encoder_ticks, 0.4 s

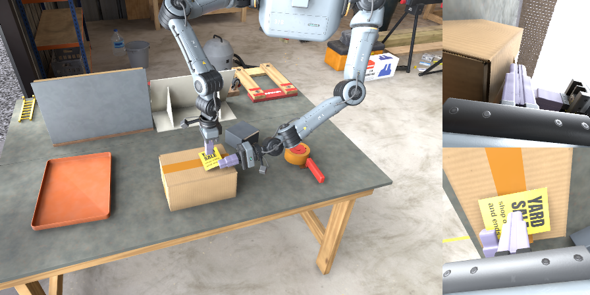R joints 91 34 -126 88 -55 2 22, 500 -245 182, 0 0 -100, -84 -54 0, 0. L joints 30 4 -72 57 5 12 -58, 529 -187 156, 53 -83 -17, 9 -14 99, 0. Torso joints 583. Base. Camera 1478 48 999, -76 -19 -62, -25 97 1
3080,2431,619,3052,1425,2067,2302,0,2384,2089,1233,2691,2106,2189,1386,0,583,0,0,2048

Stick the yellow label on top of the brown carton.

3071,2426,620,3052,1430,2060,2306,1,2381,2083,1232,2674,2109,2199,1384,0,583,0,0,2048
